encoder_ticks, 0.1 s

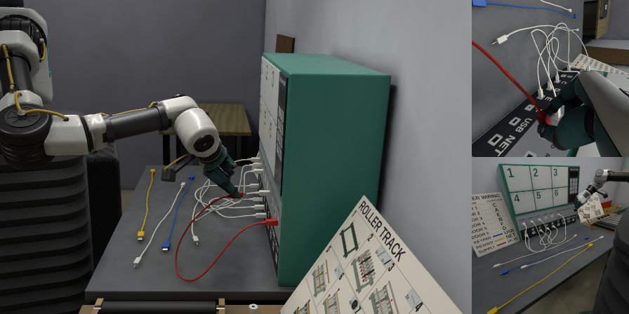R joints 3 63 102 93 -62 -106, 473 -418 996, 66 -7 -75, -7 99 -15, 3, tips 16 34 124, 16 58 126, 6 45 62, -10 43 56, -22 42 51. Torso joints 432. Base. Camera 147 -1390 1386, 31 91 -28, 95 -31 2
2077,2761,3204,3109,1348,840,3,16,34,124,16,58,126,6,45,62,-10,43,56,-22,42,51,432,0,0,2048

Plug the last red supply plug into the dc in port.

2066,2756,3210,3011,1400,952,0,18,52,119,19,40,119,6,45,63,-10,44,55,-21,42,51,432,0,0,2048
